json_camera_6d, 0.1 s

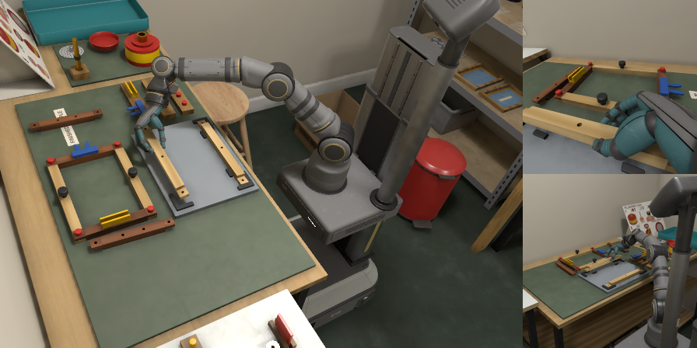R -285 -72 1312, 37 92 13, -87 39 -29, 19, tips 13 22 104, 19 54 106, 5 54 106. Base. Camera 985, 13 -69 -71
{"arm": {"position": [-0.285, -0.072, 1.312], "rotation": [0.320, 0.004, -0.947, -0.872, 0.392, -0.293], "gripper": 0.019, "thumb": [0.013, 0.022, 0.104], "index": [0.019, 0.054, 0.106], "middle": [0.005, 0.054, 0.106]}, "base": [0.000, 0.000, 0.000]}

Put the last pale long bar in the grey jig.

{"arm": {"position": [-0.286, -0.061, 1.324], "rotation": [0.313, -0.008, -0.950, -0.874, 0.388, -0.292], "gripper": 0.005, "thumb": [0.014, 0.036, 0.101], "index": [0.019, 0.046, 0.103], "middle": [0.005, 0.049, 0.104]}, "base": [0.000, 0.000, 0.000]}
